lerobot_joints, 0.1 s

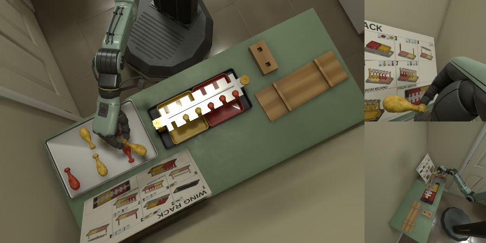R joints -28 10 108 1 -56 24, 629 332 994, 27 44 -86, 93 13 35, 5, tips 19 40 148, 21 73 150, 8 54 77, -13 51 68. Torso joints 695. Base. Camera 564 535 2028, -9 -8 -99, -56 83 -1
{"j1.pos": -27.7, "j2.pos": 10.0, "j3.pos": 107.9, "j4.pos": 1.2, "j5.pos": -56.2, "j6.pos": 23.7, "grip.pos": 4, "thumb_x.pos": 19.3, "thumb_y.pos": 39.7, "thumb_z.pos": 148.5, "index_x.pos": 21.0, "index_y.pos": 73.1, "index_z.pos": 150.0, "middle_x.pos": 8.1, "middle_y.pos": 53.6, "middle_z.pos": 76.7, "ring_x.pos": -13.4, "ring_y.pos": 50.9, "ring_z.pos": 67.8, "t1.pos": 694.6, "forward.pos": 0.0, "left.pos": 0.0, "turn_left.pos": 0.0}

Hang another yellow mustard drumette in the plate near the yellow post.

{"j1.pos": -27.9, "j2.pos": 11.0, "j3.pos": 109.5, "j4.pos": 11.0, "j5.pos": -56.7, "j6.pos": 6.1, "grip.pos": 0, "thumb_x.pos": 21.4, "thumb_y.pos": 57.9, "thumb_z.pos": 142.9, "index_x.pos": 23.9, "index_y.pos": 55.3, "index_z.pos": 144.1, "middle_x.pos": 8.1, "middle_y.pos": 53.6, "middle_z.pos": 76.6, "ring_x.pos": -13.3, "ring_y.pos": 50.9, "ring_z.pos": 67.7, "t1.pos": 694.7, "forward.pos": 0.0, "left.pos": 0.0, "turn_left.pos": 0.0}
